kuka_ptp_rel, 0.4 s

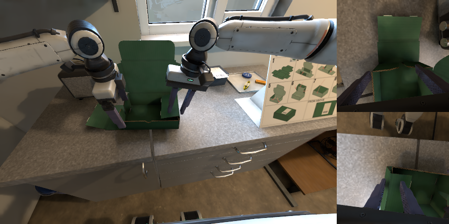R joints 106 30 -99 97 108 -77 67, 464 -63 81, 2 21 -98, 3 98 21, 40. L joints 98 37 -89 101 91 -91 -22, 482 145 75, 13 -1 -99, 99 6 13, 125. Torso joints 311. Base. Head -5 47. Camera 147 -7 410, 68 -6 -73, -8 -100 0

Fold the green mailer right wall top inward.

R: PTP_REL {A1 0.02, A2 0.05, A3 0.02, A4 0.11, A5 -0.02, A6 0.01, A7 0.06}
R: GRIP(39.6)
L: PTP_REL {A1 -0.15, A2 -0.84, A3 -0.03, A4 -2.22, A5 -0.06, A6 -0.26, A7 -1.71}
L: GRIP(111.6)
